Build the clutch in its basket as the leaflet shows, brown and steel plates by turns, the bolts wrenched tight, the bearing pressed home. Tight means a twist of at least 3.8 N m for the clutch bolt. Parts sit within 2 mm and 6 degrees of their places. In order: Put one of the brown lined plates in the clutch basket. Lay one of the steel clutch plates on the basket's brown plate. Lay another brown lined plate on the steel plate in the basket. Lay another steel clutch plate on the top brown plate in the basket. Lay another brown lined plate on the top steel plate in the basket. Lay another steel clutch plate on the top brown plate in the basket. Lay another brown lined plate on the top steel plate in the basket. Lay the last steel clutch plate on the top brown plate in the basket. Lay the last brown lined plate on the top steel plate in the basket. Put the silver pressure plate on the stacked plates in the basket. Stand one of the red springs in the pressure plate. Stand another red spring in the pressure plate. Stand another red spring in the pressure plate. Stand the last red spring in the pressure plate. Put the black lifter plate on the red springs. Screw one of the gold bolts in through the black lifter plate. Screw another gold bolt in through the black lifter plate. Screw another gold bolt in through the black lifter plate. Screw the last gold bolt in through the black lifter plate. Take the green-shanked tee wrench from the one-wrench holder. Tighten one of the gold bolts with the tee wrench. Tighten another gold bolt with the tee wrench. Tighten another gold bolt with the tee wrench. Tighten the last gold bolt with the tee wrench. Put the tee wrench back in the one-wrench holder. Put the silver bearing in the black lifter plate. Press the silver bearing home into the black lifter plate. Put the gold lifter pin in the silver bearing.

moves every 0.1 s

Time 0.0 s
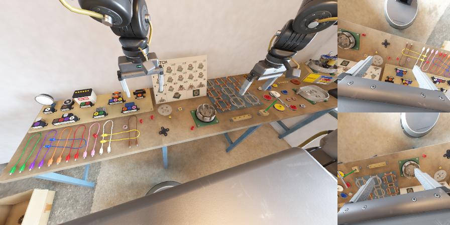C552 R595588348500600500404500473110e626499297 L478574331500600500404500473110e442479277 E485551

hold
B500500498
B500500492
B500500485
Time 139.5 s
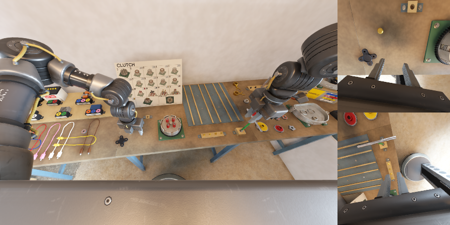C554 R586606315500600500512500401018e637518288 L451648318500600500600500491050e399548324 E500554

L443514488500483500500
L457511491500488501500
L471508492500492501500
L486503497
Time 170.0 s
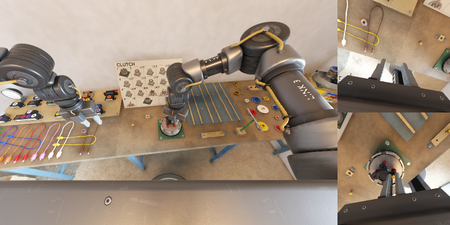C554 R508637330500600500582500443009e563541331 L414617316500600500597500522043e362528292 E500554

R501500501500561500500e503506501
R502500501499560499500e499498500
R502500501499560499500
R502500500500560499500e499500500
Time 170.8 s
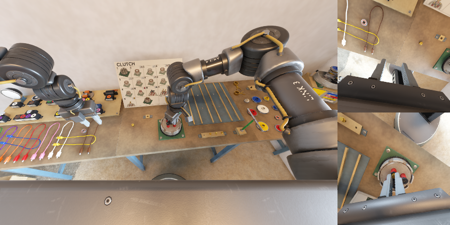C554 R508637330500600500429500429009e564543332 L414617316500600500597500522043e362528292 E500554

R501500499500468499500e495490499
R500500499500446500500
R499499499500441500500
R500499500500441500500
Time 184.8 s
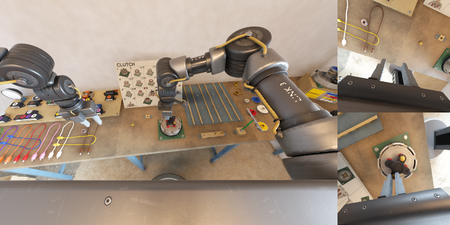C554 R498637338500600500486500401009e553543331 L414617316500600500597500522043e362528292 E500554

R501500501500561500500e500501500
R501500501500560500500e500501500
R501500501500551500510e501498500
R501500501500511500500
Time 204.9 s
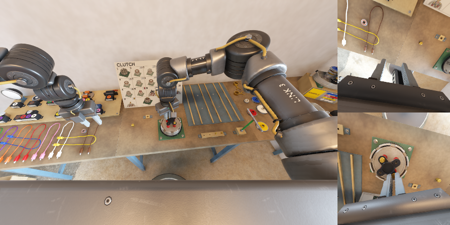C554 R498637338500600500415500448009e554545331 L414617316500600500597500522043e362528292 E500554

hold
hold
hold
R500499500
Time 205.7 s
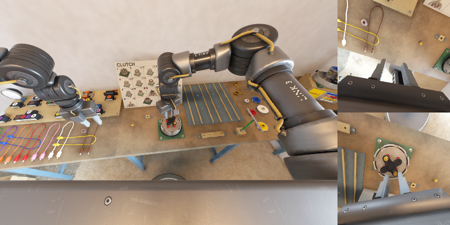C554 R501632337500600500421500439024e557541331 L414617316500600500597500522043e362528292 E500554

R534498494500458500500
R540507493500451500500
R542512492500448500500
R542512492500448500500e533496497
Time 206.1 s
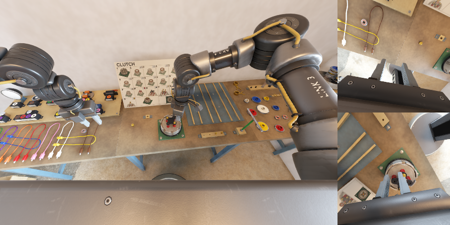C554 R516634335500600500478500403024e571537330 L414617316500600500597500522043e362528292 E500554

R542511492500447499500e533495496
R541511492500447500500e533496494
R541512492500447500500e534500493
R542511492500447500500e535501492
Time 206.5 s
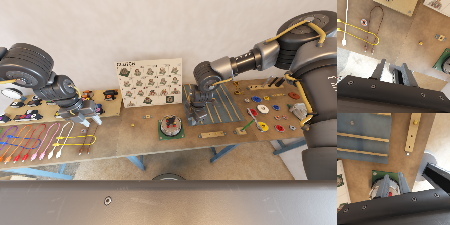C554 R534638331500600500554500416024e586535328 L414616316500600500597500522043e362528292 E500554

R543511492500447500500e534501491
R542511492500447500500e538509489
R541512492500447500500e543515486
R542512491500446500500e543518483
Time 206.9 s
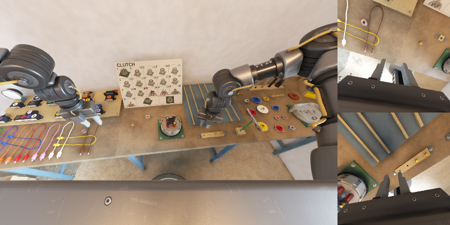C554 R552644328499600500598500479024e603539323 L414617316500600500597500522043e362528292 E500554

R542511492500447499500e542518481
R539511492500450500500
R532509494500459500500e531515481
R522506496501471500500e523511485
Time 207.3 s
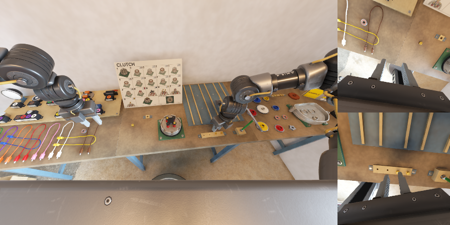C554 R569649325500600500588500548024e619546315 L413617316500600500597500522043e361528292 E500554

R511503498500485500500e512505492
R503501499500495500500e502503498
R500500500
hold
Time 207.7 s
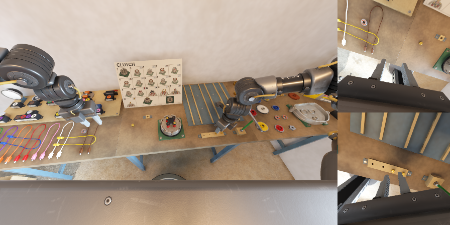C554 R572649324500600500581500559024e623548312 L414617316500600500597500522043e362528292 E500554

R500500500
R499505500
R499511499
R499515499
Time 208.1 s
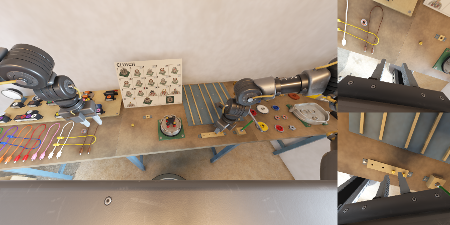C554 R571652324500600500581500559024e622550313 L414617316500600500597500522043e362528292 E500554

R499517499
R499516500
R500512500500500500476
R500506500
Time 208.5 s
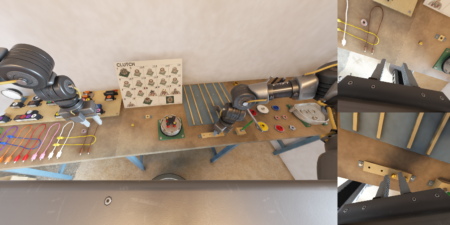C554 R571658324500600500581500559024e621554314 L414617316500600500597500522043e362528292 E500554

hold
hold
hold
R500500500
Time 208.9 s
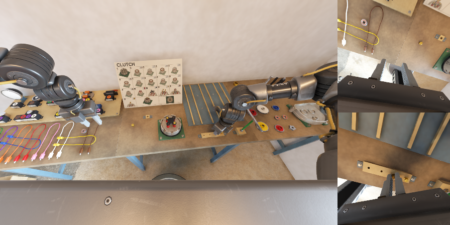C554 R571659324500600500581500559009e621555314 L414617316500600500597500522043e362528292 E500554

R500498500
R500490500
R499480500500499500500
R493468500500494500500
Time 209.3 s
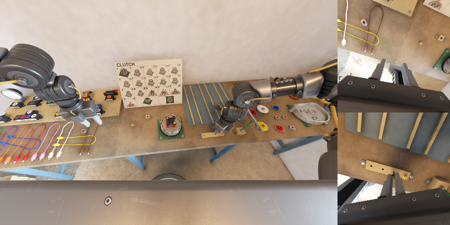C554 R571653324499600500580500561009e621552313 L414617316500600500597500522043e362528292 E500554

R485460500500487500500
R469464502500473499500e475471515
R454473503500459499500e457475524
R445481504499451499500e449481526
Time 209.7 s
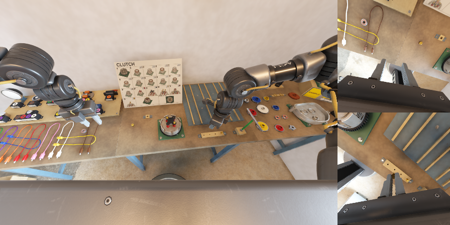C554 R556639325500600501544499590009e611540319 L414617316500600500597500522043e362528292 E500554

R442484505499448500500e445485523
R442486504500447500500e444485519
R442486504500447501500e443485514
R442486504500447501500
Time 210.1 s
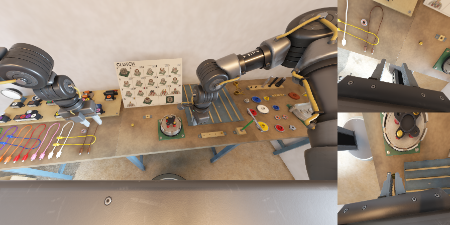C554 R531632327500600500466500594009e586534328 L414617316500600500597500522043e362528292 E500554

R441484504500447501500
R442485504500447500500
R444487504500449500500
R453496503500457500500
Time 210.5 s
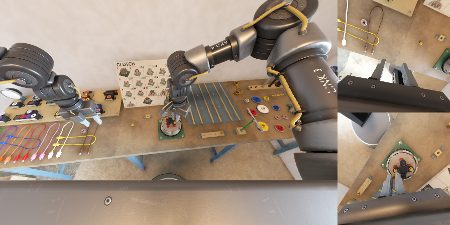C554 R506627328501600499411501545009e563528329 L414617316500600500597500522043e362528292 E500554

R465505502500468501500
R481513502500482501500
R495516501500493501500
R500511500
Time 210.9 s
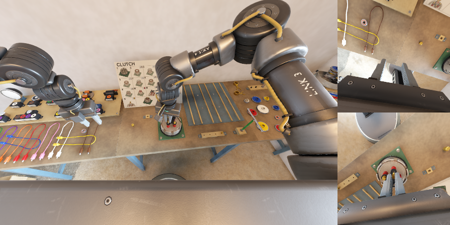C554 R499632329500600499403500523009e553531329 L414617316500600500597500522043e362528292 E500554

R501503500501500500500
hold
hold
R499501500
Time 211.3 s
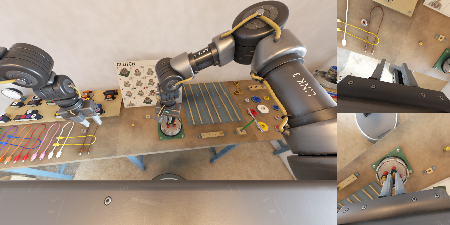C554 R499632329500600500403500523009e552532329 L414617316500600500597500522043e362528292 E500554

R500503500
R500505500
R500505500
R500505500
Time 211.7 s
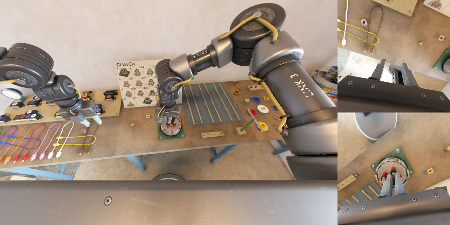C554 R499633329500600500403500523009e552533329 L414617316500600500597500522043e362528292 E500554

R500506500
R500507500
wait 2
R500504501
R500501502
